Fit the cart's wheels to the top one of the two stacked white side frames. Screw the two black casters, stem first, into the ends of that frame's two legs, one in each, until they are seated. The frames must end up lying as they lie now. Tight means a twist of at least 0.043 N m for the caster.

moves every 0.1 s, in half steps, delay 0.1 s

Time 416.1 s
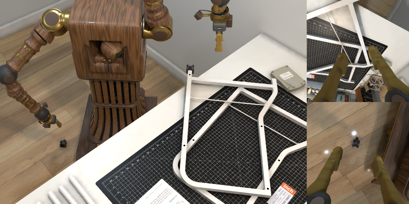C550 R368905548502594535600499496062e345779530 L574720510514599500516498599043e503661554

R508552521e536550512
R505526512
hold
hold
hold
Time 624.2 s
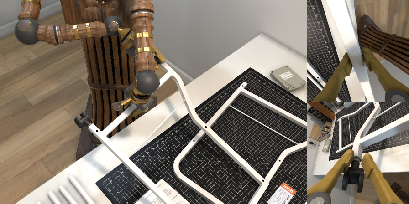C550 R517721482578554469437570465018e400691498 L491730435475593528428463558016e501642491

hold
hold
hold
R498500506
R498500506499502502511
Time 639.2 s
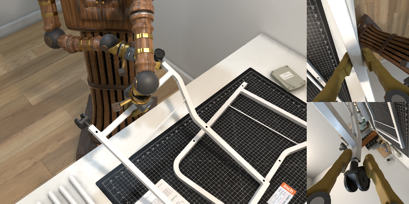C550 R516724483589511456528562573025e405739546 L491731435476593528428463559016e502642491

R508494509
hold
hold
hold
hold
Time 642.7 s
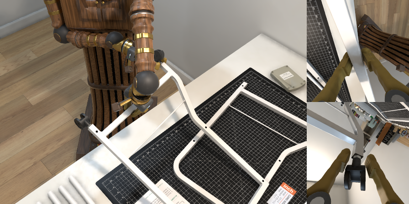C550 R518722484583505445553526581032e412741558 L490731435475593528428463559017e502642491

hold
hold
hold
R497504503472486520500e463486427
R492508499444472543500e435472382
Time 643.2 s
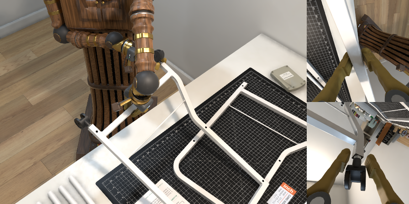C550 R518722484583505445553526581032e412741558 L490731435475593528428463559017e502642491

R489506496424462559500e416448343
R493500496420458565500e419420322
R496494499420458566500e429392315
R498494499418458566500
R498494499418458566500e461342330
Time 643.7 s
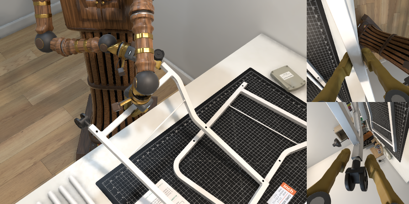C550 R517723483591517463512577562032e398731531 L491730435476593528428463559017e502642491

R500494500420458566500
R501492503420460566500
R503492505420460566500
R504494508420458566500
R504494508425460564500e549330440
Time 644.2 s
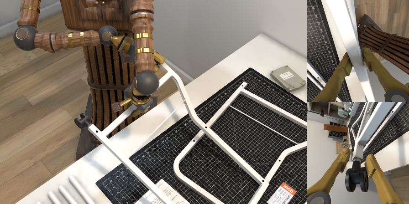C550 R517721482586542472456590501032e395699502 L490731435476593528428463559017e502642491

R503498505448472544500
hold
hold
R498500506499500502500
hold
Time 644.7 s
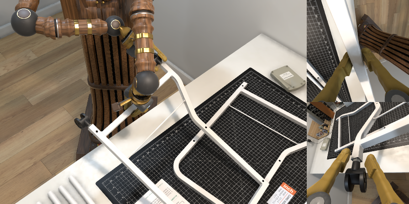C550 R517721482577556469436567463032e402678494 L490731435476593528428463559017e502642491

hold
R501500509499500502489
hold
hold
hold
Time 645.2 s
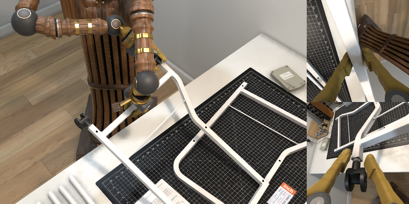C550 R517721482576556469436567463024e402678494 L490731435476593528428463559017e502642491

hold
R501500509
hold
hold
R501500511504498501508
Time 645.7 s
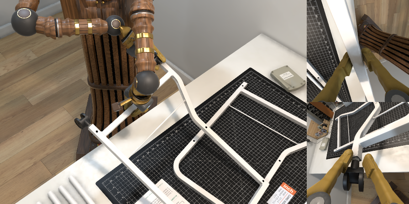C550 R517721482576556469436567462022e402678494 L491730435475593528428463559017e502642491

R501500511506494502507
R501502509507492504500
R500502506509492505490
R500502506507494504500
R499500508
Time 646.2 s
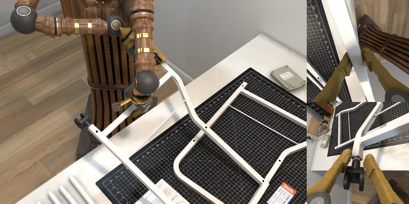C550 R517721483577559474436567463024e402674494 L491730435476593528428463559017e502642491

hold
R501500509500500500490
R501500509500500500490
R501500509500500500490
hold
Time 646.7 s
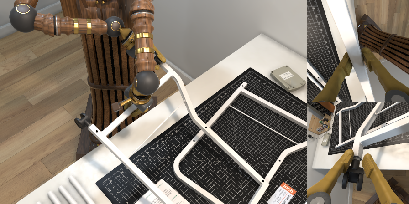C550 R517721483577559476436567462019e402673493 L491730435476593528428463559017e502642491

hold
hold
R498500508501504503511
R496500505499506504500
R496500505497506503500
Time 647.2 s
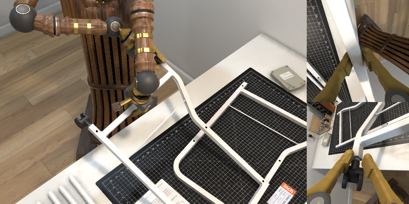C550 R517721483577559476437568462020e402673493 L491730435476593528428463559017e502642491

R498500506497504501500
R498500506498502499500
hold
hold
hold
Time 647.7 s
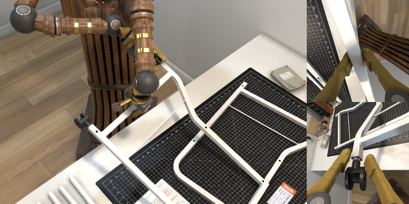C550 R517721482576559473435567463030e402675494 L490731435476593528428463559017e502642491

hold
hold
R500502506
hold
R499504508
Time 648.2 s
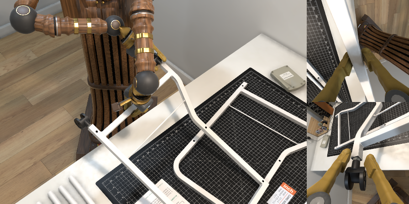C550 R517721482576559473435567463030e402675494 L490731435476593528428463559017e502642491

hold
hold
R498500506
hold
R501498504499500502497
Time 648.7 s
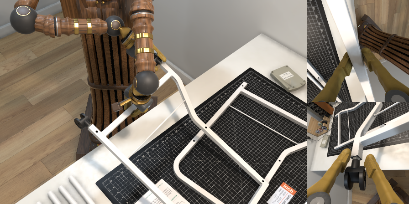C550 R517721483576559473435567463030e402675494 L490731435476593528428463559017e502642491

R501498503
R502496501498500499500
hold
hold
hold
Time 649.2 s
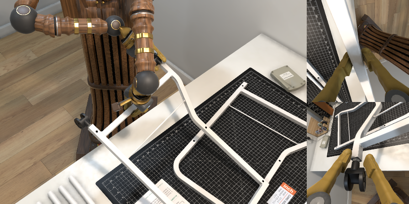C550 R517721482576558472436567463027e402675494 L490731435476593528428463559017e502642491

hold
hold
hold
R500502506
hold
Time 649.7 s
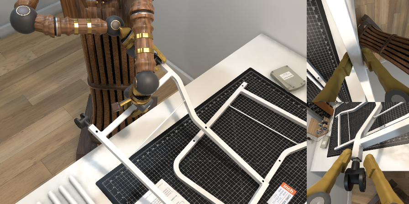C550 R517721482576558472436567463027e402675494 L490731435476593528428463559017e502642491

hold
hold
R500502506500500500483
hold
hold
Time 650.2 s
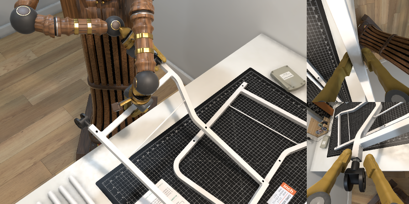C550 R517721482577558472436567463025e402675494 L490731435476593528428463559017e502642491

R499500510
R499500510501500503497
hold
hold
R501502511500498500500
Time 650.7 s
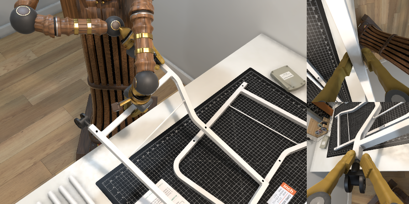C550 R517721481576558472435567463012e402675494 L490731435476593528428463559017e501642491

hold
hold
R499498504500500500500
hold
hold
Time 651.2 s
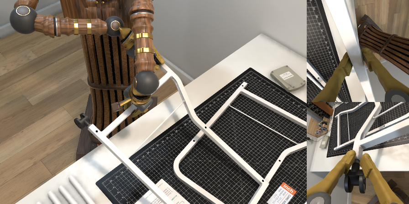C550 R517721481576558472435567463011e402675494 L490730435476593528428463559017e501642491

hold
R499500508
R499500508500500500507
R501502511
R502504513499498502500
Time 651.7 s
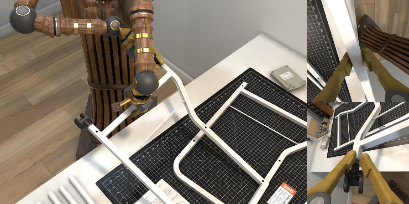C550 R517721481576558472436567463010e402675494 L490731435476593528428463559017e501642491

R502504513
hold
hold
hold
R499498504500500500500
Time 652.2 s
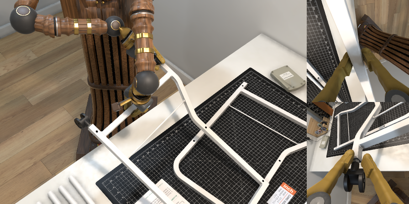C550 R517721481576558472435566463017e402675494 L490731435475593528428463559017e502642491

hold
hold
hold
hold
R500500506500500500503
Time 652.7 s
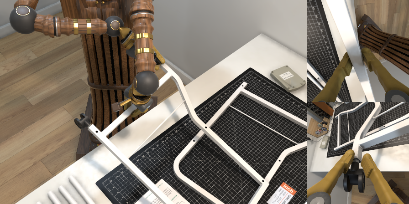C550 R517721481576558472436567463017e402675494 L490731435475593528428463559017e502642491

R501500509
R502502513
R504502514501498503500
hold
hold
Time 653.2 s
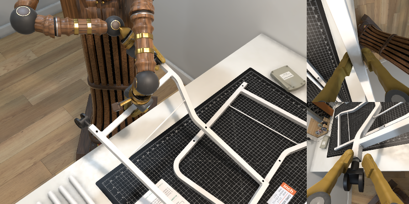C550 R517721482576558472435567463020e402675494 L490731435475593528428463559017e502642491

R501498509500500500500
hold
hold
R499500508
R499500510
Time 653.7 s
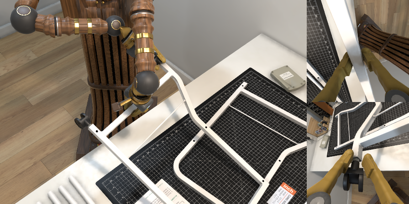C550 R517721482576559472435567463020e402675494 L491730435476593528428463559017e502642491

hold
R499498510500500500490
hold
hold
hold
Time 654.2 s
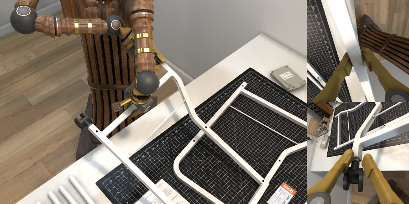C550 R517721482576558472435567463019e402675494 L490730435475593528428463559017e502642491

hold
hold
R499498504500500500500
hold
hold
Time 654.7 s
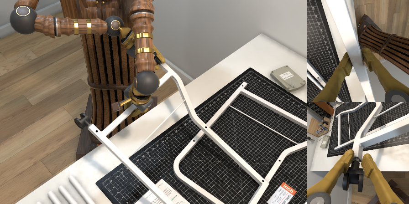C550 R517721482577558472436567462017e402675494 L490730435475593528428463559017e502642491

R498500506500502500496 L502496513
hold
R498500506500500500517
hold
hold
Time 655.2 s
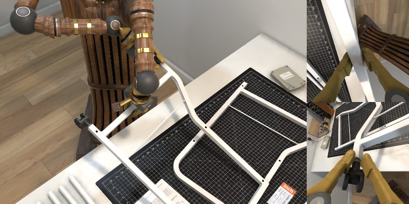C550 R517721482577557472436567463017e401676494 L490731435475593528428463559017e502642491

R500500506
R500500506499498502500
R501502509504496506500
R501506511510490509500
R500506513513486511500
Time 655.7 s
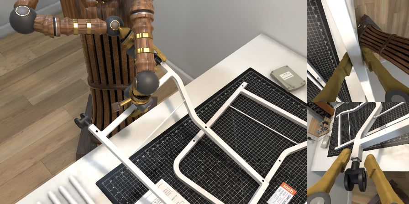C550 R517721482577558473436567462030e402674494 L490731435475593528428463559017e502642491

R501504511516484509500
hold
R499500508505494504500
hold
hold
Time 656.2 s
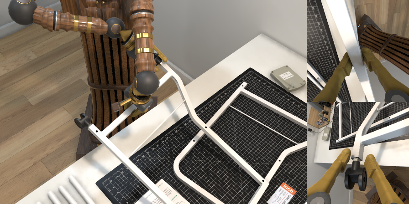C550 R517721483575564485436567463030e404665493 L490731435475593528428463559017e502642491

hold
R499502510502500501495
R501504511
hold
R501502511500500500484
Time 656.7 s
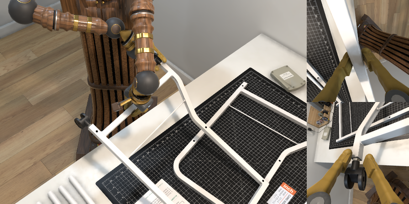C550 R517721483575564485436567463026e404664493 L490731435475593528428463559017e502642491

hold
R498502512
hold
hold
R498502512499498502495
hold
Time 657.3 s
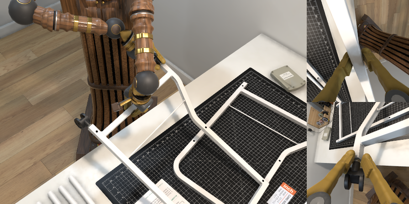C550 R517721482575564485436567463014e404665493 L490731435475593528428463559017e501642491

hold
hold
Re506486500
R498502514e508472501
Re518456502
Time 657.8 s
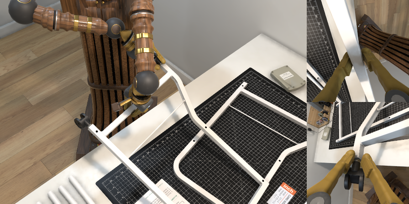C550 R517721482575564485436567463014e404664493 L490731435475593528428463559017e502642491

R500502513507506492490
R498502512519518479500
R497504510530528466500
R497504510534536459500
R497506510539540456500
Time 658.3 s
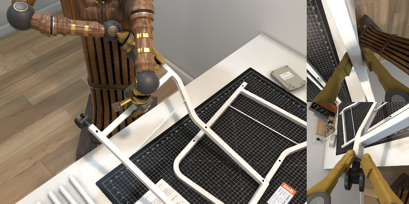C550 R517721482581555482442578478013e400671493 L490731435475593528428463559017e502642491

R500506513541542457500
R499506515548540457496
R504504520553536454500
R505504523556532451500
R506506519558530450500
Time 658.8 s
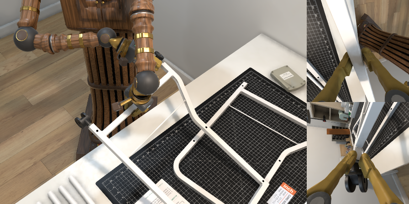C550 R516722481589535470471593523007e393705505 L491731435476593529428463559017e502642491

R506504519560528450500
R506502519552524456500
R507500517532514473500
hold
hold
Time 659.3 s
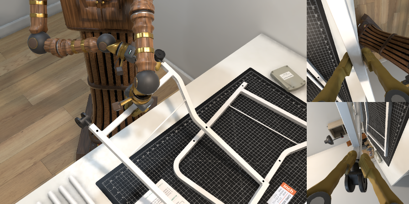C550 R516724482591520463505581558007e395727525 L491730435476593528428463559017e502642491

hold
R499496504500500500500 L501498511500500500500
hold
hold
hold
hold
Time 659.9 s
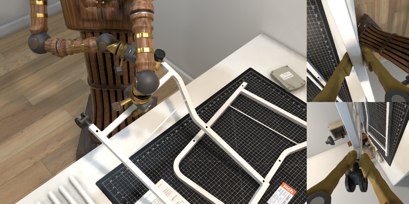C550 R515723482591520463506581558007e395728526 L491730435476593528428463559017e502642491

L501496511
R500500506501500498513
R500502506504500495500
R499504508509504490524
R503504511518508485500
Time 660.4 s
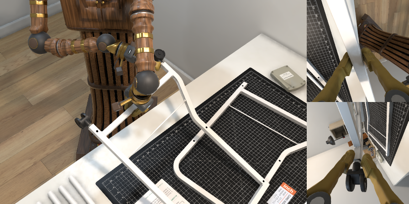C550 R515723482591519463507581559020e395728527 L491730435476593528428464559017e502642491

R504502514523510482500
R505502512517508487500
hold
hold
hold
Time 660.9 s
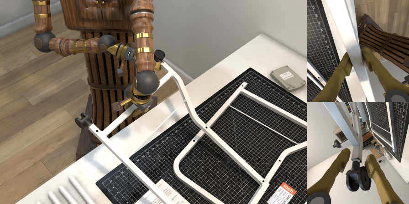C550 R516724483590515460518572567033e398733534 L491730435476593528428464559017e502642491

hold
hold
R502498507
hold
hold
